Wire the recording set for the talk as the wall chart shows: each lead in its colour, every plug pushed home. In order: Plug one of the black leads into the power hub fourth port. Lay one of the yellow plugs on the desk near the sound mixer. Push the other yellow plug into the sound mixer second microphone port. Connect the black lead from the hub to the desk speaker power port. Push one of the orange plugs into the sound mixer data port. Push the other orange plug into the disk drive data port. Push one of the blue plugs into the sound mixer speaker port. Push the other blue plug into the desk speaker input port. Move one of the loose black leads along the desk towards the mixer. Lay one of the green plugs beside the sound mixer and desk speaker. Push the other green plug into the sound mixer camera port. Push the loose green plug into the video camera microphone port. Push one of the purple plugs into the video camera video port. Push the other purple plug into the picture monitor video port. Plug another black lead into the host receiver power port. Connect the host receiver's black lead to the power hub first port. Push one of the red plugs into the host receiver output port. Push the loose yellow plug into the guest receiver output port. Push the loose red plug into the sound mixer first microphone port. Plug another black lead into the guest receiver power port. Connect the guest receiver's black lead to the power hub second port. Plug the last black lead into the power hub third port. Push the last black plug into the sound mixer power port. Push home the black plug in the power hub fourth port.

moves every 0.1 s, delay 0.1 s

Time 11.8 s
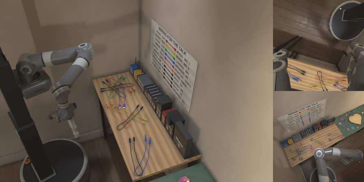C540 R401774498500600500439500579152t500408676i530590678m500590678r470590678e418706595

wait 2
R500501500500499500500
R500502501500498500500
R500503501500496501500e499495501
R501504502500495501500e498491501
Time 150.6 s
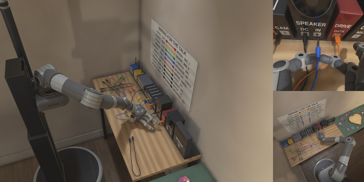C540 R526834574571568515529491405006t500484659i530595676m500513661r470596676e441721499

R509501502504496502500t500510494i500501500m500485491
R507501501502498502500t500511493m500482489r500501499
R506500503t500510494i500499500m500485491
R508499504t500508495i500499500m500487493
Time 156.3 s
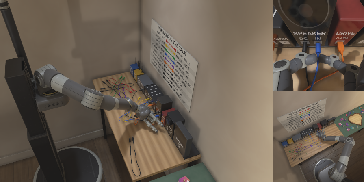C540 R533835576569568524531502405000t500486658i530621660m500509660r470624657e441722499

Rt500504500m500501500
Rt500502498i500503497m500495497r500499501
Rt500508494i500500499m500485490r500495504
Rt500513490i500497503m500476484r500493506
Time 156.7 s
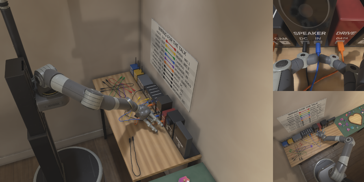C540 R533835576569568524531502405000t500488658i530620661m500509660r470624657e441722499

Rt500515489i500494504m500474482r500492506
Rt500516488i500494504m500474481r500492506
Ri500493505m500473481r500492506
Rt500517488i500492505r500492505
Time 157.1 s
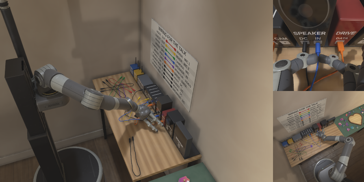C540 R533835576569568524531502405000t500488658i530613667m500509660r470615665e441722499

R500498500i500492505r500492505
R501497501i500493504r500492505
R503496502i500493504r500492505
R505496503i500494503m500472480r500492504
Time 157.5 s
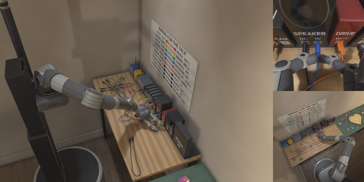C540 R532834576569568524531502405000t500488659i530604672m500509661r470605671e441722499

R507498503i500495502r500491504
R509499502
R511498503i500496502r500496502
R511496503
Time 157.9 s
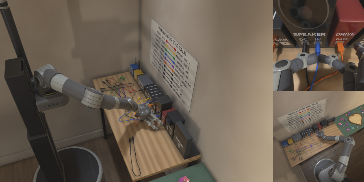C540 R534834576569568524531502405000t500488659i530597675m500509661r470595676e442721501

R510498504
R511499506
R512498506
R512496505
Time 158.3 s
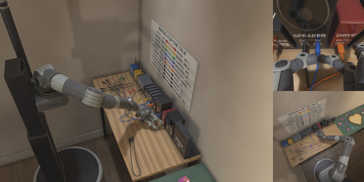C540 R534834577569569524531502405000t500488658i530595676m500509661r470594676e442721501

R510498504
R509501502
R506500502
R502499501
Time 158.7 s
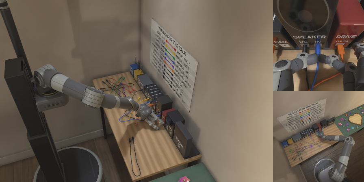C540 R534834577569568524531502405000t500488658i530595677m500509661r470594676e442721501

R500499501e498504497
R499499501
hold
hold
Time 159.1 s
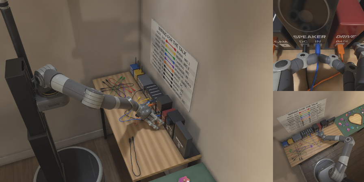C540 R534834577569568524531502405000t500488659i530595677m500508661r470594676e442722500

R499500500t500514491m500478485
Rt500505497m500492496
Rt500499500m500501500
Rt500498500m500502500
Rt500496500m500504500
Rt500491499i500511494m500509499r500511494
Ri500517491m500509499r500520489
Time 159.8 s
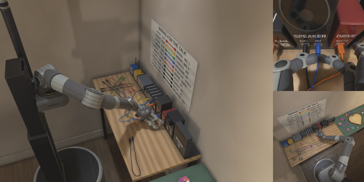C540 R534834577569568524531502405003t500485659i530595676m500511662r470595676e441722500

Ri500517490r500520488
Rt500498500i500516489r500514491
Ri500512491r500511492
Ri500510492r500509493
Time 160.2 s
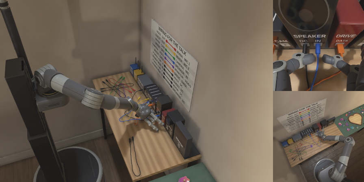C540 R534834577569568524531502405017t500479658i530614666m500519661r470615664e441722500

Ri500506495
Rr500503497
Ri500502498
Rr500501499
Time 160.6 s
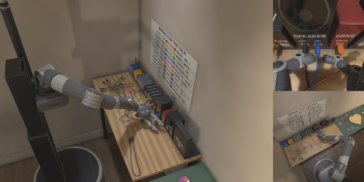C540 R534834576569568524531502405017t500479658i530624658m500519661r470624658e441722500

R499499500
R493494498i500502498
R487488495i500503497
R484486494
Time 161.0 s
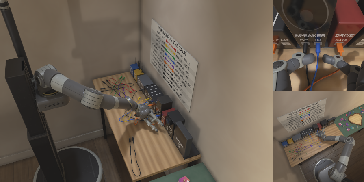C540 R532832576569568524531502405017t500479658i530622659m500519661r470625657e441721499

R484486496500499500500t500498500m500502500
R483485502
R480483511499498501500t500498500
R473484523498493501500
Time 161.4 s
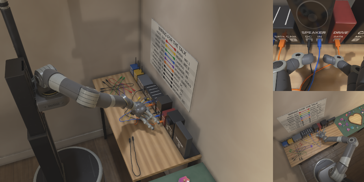C540 R524825575569568524532502405020t500477658i530622659m500521661r470625657e437715495

R465487534497489502500e503480508
R461490540497487503500
R461492544497487503500
R460495546496487502500
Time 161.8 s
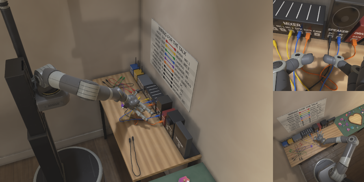C540 R508820591562571532547499412021t500477658i530622659m500521661r470625657e438706498

R460496546496487502500e513488524
R461497546497487502500
R461499547497487502500
R461500547496487502500
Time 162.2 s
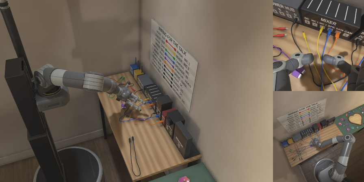C540 R490818611553575540564495423021t500477658i530622659m500521661r470625657e444701510

R461500547496487502500e515492540
R461501547496487501500e515496542
R462502547496487501500e514497545
R462503548496487501500e512497548
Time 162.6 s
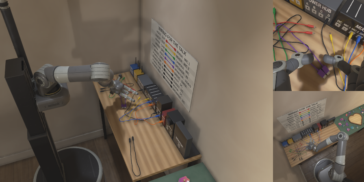C540 R470819635543579545579492439021t500477658i530622659m500521661r470625657e453697533

R463503548496487501500e509498551
R463504548496488500500e507499553
R463505548496488500500e504501555
R463507548496488500500e501502554
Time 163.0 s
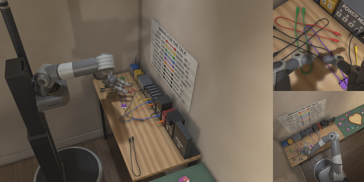C540 R456821654535581547588489454021t500477658i530622659m500521661r470625657e455697550

R464508548496487500500e497503555
R464510549496487500500e493503557
R465511549496488499500e490506557
R469514545496489499500e489511551
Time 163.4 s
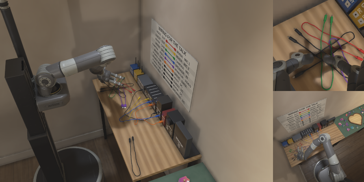C540 R439825676526584548595486473021t500477658i530622659m500521661r470625657e454699575

R475517540497490499500
R483518531499494500500
R490516521
R497509509
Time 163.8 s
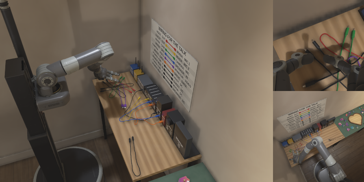C540 R429833692521586547598484485021t500477658i530622659m500521661r470625657e449704595

R499503502
hold
hold
R502503505493499499500
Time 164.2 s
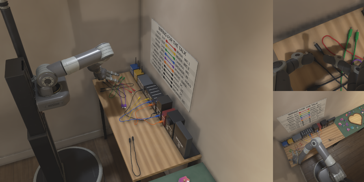C540 R429834694521585547598484485021t500477658i530622659m500521661r470625657e448707598

R503505511486499499500
R501505516484499500500
R501507516485500500500
R502508512487500499500
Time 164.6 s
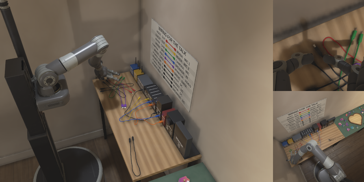C540 R430837698521593531598481489021t500477658i530622659m500521661r470625657e439701611

R501509509490499499500
R500510505494500499500
R499510502
R500507500
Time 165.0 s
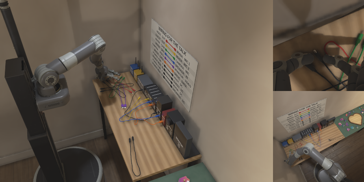C540 R430842701522596519597479492021t500477658i530622659m500521661r470625657e433705620

R500504500
R500502500
hold
Rt500505500i500503497m500494499
hold
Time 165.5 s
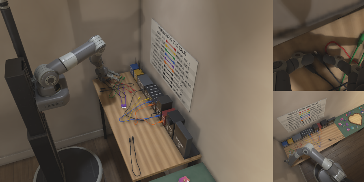C540 R430843701523596519597479492021t500477657i530622659m500521661r470625657e433706621

hold
Rt500504500i500503497m500495500
Rm500495500
Rt500503500m500495500
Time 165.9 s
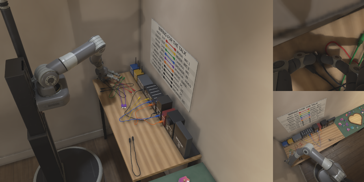C540 R430843701522596519597479492011t500481658i530621660m500515660r470625657e433707621

Rt500502498i500503498m500494496r500499502
Rt500508494i500499500m500485490r500495505
Rt500514491i500495504m500478484r500493506
Rt500512492i500492506m500481487r500491507
